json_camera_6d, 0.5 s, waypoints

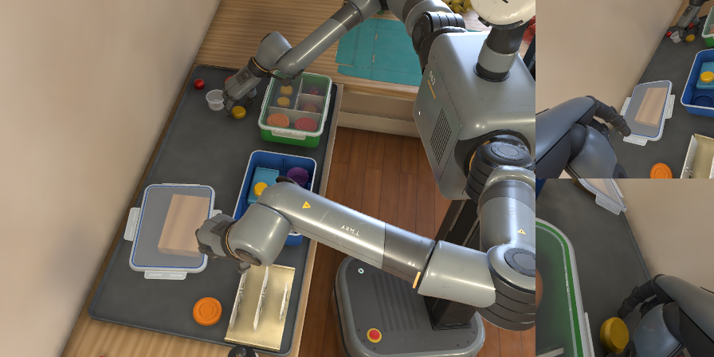R -89 -207 1577, -14 49 86, -86 37 -35, 29, tips 17 15 123, 26 77 125, 6 44 74, -13 40 67. L -74 141 993, 0 63 78, 69 56 -45, 37, tips 17 -10 123, 27 -82 125, 6 -44 74, -13 -40 67. Camera 1126, 0 -63 -78
{"right": {"position": [-0.089, -0.207, 1.577], "rotation": [0.491, 0.790, -0.366, -0.860, 0.374, -0.346], "gripper": 0.029, "thumb": [0.017, 0.015, 0.123], "index": [0.026, 0.077, 0.125], "middle": [0.006, 0.044, 0.074], "ring": [-0.013, 0.040, 0.067]}, "left": {"position": [-0.074, 0.141, 0.993], "rotation": [0.720, -0.537, 0.440, 0.694, 0.561, -0.451], "gripper": 0.037, "thumb": [0.017, -0.010, 0.123], "index": [0.027, -0.082, 0.125], "middle": [0.006, -0.044, 0.074], "ring": [-0.013, -0.040, 0.067]}}

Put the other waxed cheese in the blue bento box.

{"right": {"position": [-0.089, -0.205, 1.579], "rotation": [0.490, 0.791, -0.366, -0.861, 0.373, -0.347], "gripper": 0.021, "thumb": [0.016, 0.020, 0.124], "index": [0.025, 0.073, 0.125], "middle": [0.006, 0.044, 0.075], "ring": [-0.013, 0.040, 0.067]}, "left": {"position": [-0.074, 0.141, 0.992], "rotation": [0.719, -0.538, 0.440, 0.695, 0.560, -0.451], "gripper": 0.037, "thumb": [0.017, -0.009, 0.123], "index": [0.027, -0.082, 0.125], "middle": [0.006, -0.044, 0.074], "ring": [-0.013, -0.040, 0.066]}}
